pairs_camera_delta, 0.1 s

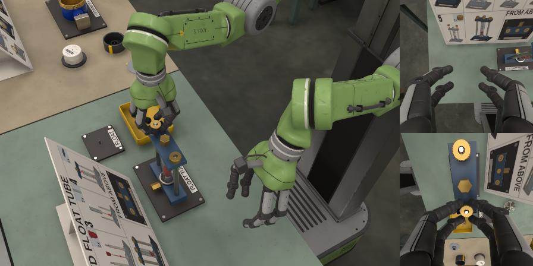R -101 -22 979, -3 61 79, -90 33 -29, 7, tips 19 -12 146, 18 11 146, -18 11 146, -18 -11 146. L 90 139 818, -34 73 59, -41 -68 61, 50, tips 19 33 146, 18 -33 147, -18 -33 147, -18 33 147. Base. Camera 962, 2 -61 -79

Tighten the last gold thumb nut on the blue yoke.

R: position x=+0 y=-1 z=+0 rotation rx=+0.7 ry=-18.0 rz=-23.4 grip=+7 thumb thumb_x=+0 thumb_y=-2 thumb_z=+1 index index_x=+0 index_y=+5 index_z=+0 middle middle_x=+0 middle_y=+3 middle_z=+1 ring ring_x=+0 ring_y=-4 ring_z=+1 | L: position x=+0 y=+0 z=+0 grip=+1 thumb thumb_x=+0 thumb_y=+1 thumb_z=+0 index index_x=+0 index_y=+0 index_z=+0 middle middle_x=+0 middle_y=+0 middle_z=+0 ring ring_x=+0 ring_y=+0 ring_z=+0 | base forward=+0 left=+0 turn_left=+0.0
